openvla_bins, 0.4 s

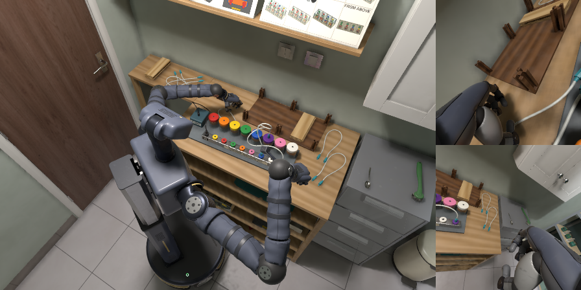R 283 137 1092, 3 58 81, 86 -43 28, 15, tips 17 26 107, 17 68 108, 6 44 74, -10 40 66, -21 39 59. L 95 -213 1743, 2 59 81, -90 37 -24, 15, tips 17 -26 106, 17 -69 108, 6 -43 74, -10 -40 66, -21 -39 60. Base. Camera 2204, -3 -58 -81

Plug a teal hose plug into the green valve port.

128 128 128 128 128 128 40 128 128 128 128 128 128 128 128 128 128 128 128 128 128 128 128 129 132 128 128 128 40 128 128 128 128 128 128 128 128 128 128 128 128 128 128 128 128 128 128
